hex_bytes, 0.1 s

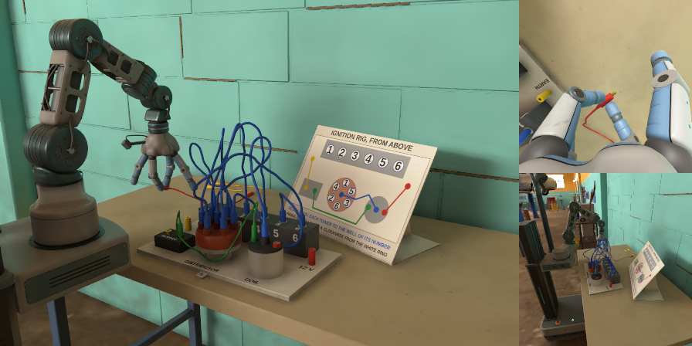R -298 433 1450, 1 100 1, 35 -1 94, 8, tips 0 -14 157, 103 0 153, 0 13 157, -103 0 154. Base. Camera 529, -1 27 96, 100 2 0

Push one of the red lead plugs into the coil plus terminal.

8377028047FE7F9836FFF800800800800800800800800800800800800800800800
